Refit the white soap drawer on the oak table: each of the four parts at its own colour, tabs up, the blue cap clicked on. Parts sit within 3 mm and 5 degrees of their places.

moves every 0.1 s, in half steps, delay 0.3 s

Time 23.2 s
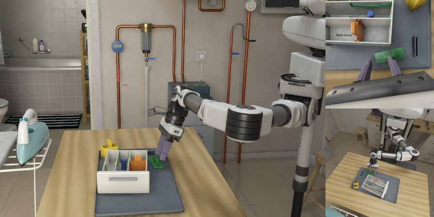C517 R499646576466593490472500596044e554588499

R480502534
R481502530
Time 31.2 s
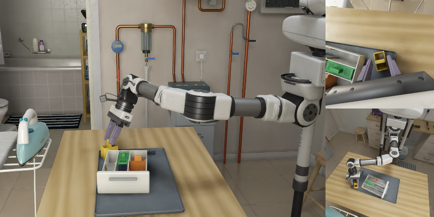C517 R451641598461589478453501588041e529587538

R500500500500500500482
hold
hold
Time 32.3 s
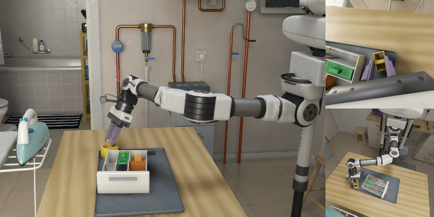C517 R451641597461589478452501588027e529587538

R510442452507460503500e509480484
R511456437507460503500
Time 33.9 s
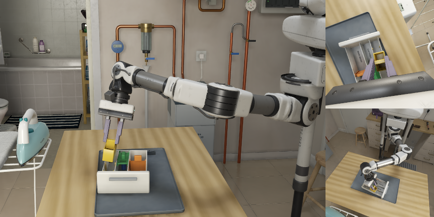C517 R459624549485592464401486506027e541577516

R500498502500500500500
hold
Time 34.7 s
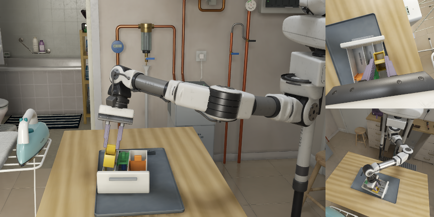C517 R460626545487592464401485498027e542578514

R491514506486500478500e465494553
R489520508485500474500e461490564
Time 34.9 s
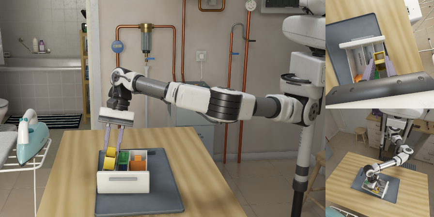C517 R460628545486592464401484498027e542579513

R491516508488500480500e469492554
R495508505494500489500e485494531
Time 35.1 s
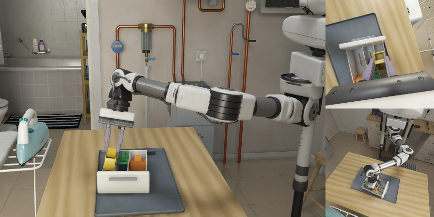C517 R460628545488592463401486499027e542579515

R496502503497500496500
hold
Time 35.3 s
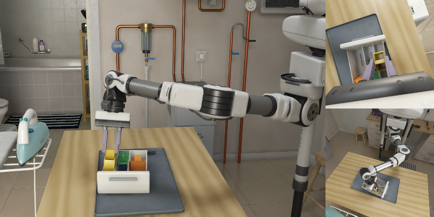C517 R459631545497590457400496499027e537578521

hold
hold
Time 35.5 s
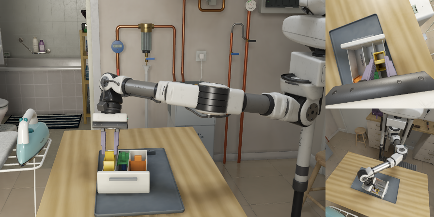C517 R459632546501589455400500499027e535578525

R500522500
R500542500
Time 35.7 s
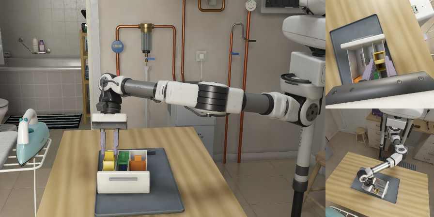C517 R458632546501589455400500499027e535578526

R498550500
R498538500
R498522500
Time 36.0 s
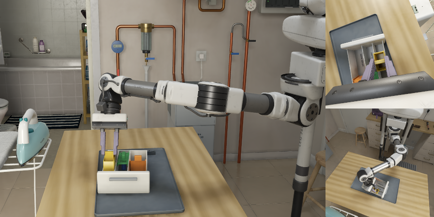C517 R458633546501589455400500499027e535578526

hold
hold
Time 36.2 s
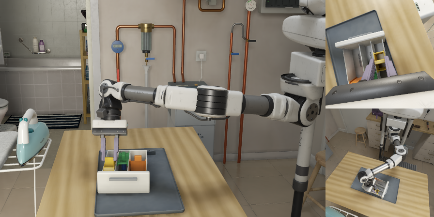C517 R458638546501589455400501499027e535581525

R500502500500500502513
hold
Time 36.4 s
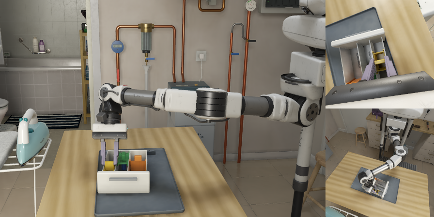C517 R458641546501589455400501499027e535582525

hold
hold
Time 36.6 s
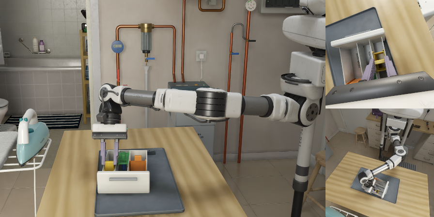C517 R458641546501589454400501499027e534582525

hold
hold
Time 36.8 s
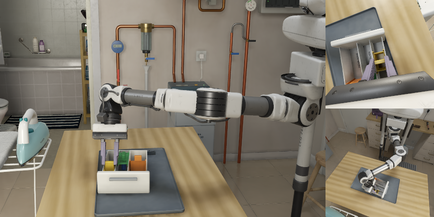C517 R458641546501589454400500499030e535582525

R500496500
R500482500
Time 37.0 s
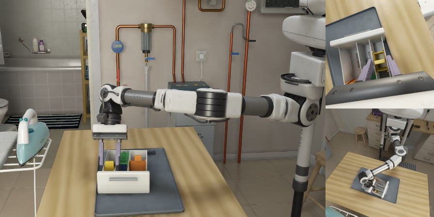C517 R458641546501589455400500499040e535582525

R500462500
R502434502
R511416502
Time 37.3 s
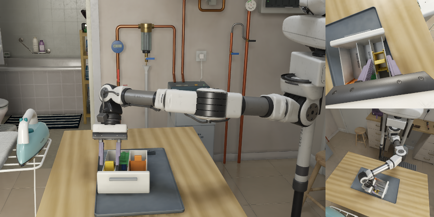C517 R458641546501589455400500499040e535582525

R529410503
R545420504
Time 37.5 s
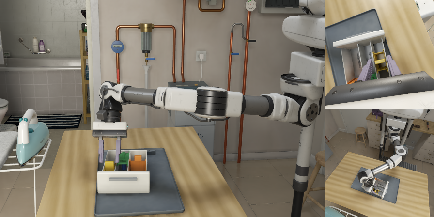C517 R458637546500589455400500499040e535580525

R547442504
R535464504
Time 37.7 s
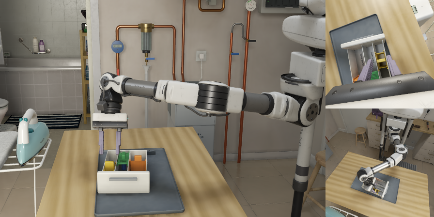C517 R459629546500589455400500499040e536576525

R519484503
hold
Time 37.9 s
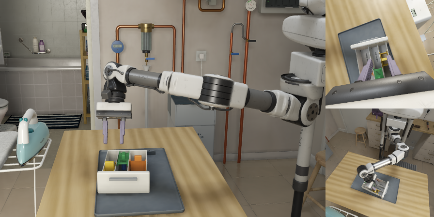C517 R463621547500589455400500499040e539571523

hold
hold
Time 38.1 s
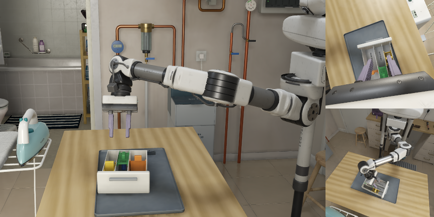C517 R467616547500589455400500499040e541568521

hold
hold
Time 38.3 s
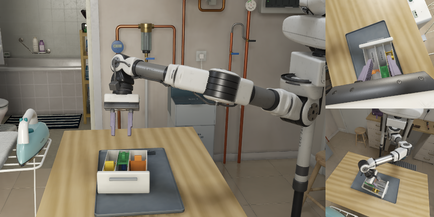C517 R468616547500589455400500499040e541568521

hold
hold
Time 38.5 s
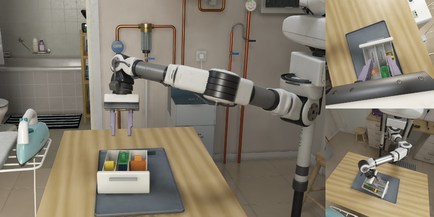C517 R468616547500589455400500499040e541568521

hold
hold
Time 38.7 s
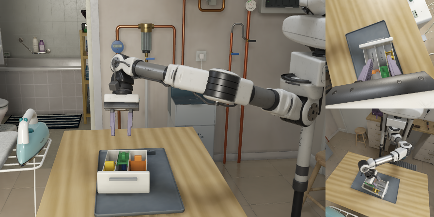C517 R468616547501589455400500499040e541568521

hold
hold
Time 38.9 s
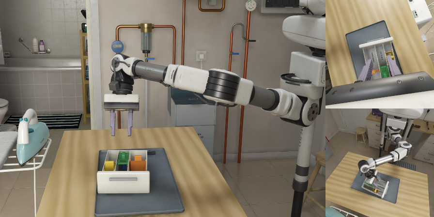C517 R468616547501589455400500499040e541568521

done
